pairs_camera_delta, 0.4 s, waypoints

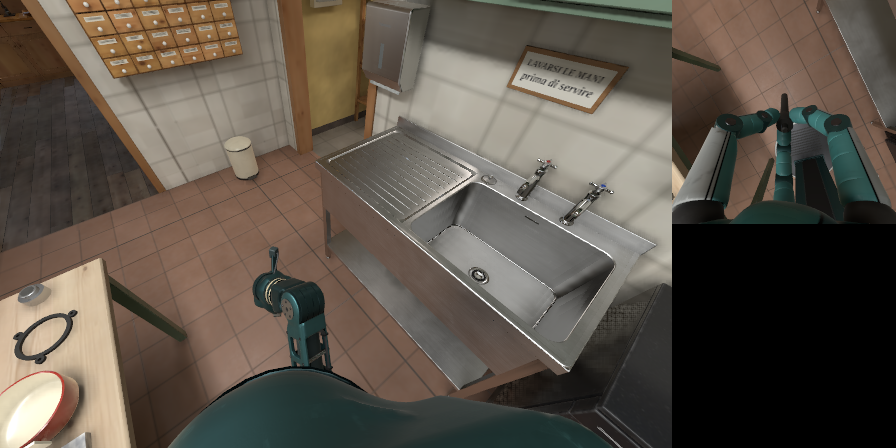R -158 194 677, -14 34 93, 90 43 -2, 14, tips 0 -15 152, 14 8 152, -13 7 152. Base. Head -26 49. Camera 1643, 0 -66 -75

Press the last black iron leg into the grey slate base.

position x=-2 y=+0 z=+0 rotation rx=+0.0 ry=+0.0 rz=+0.0 grip=-14 thumb thumb_x=+0 thumb_y=+13 thumb_z=-7 index index_x=-20 index_y=-10 index_z=-13 middle middle_x=+19 middle_y=-11 middle_z=-13 | base forward=+124 left=+13 turn_left=+12.1 | head pan=+0.2 tilt=+0.0
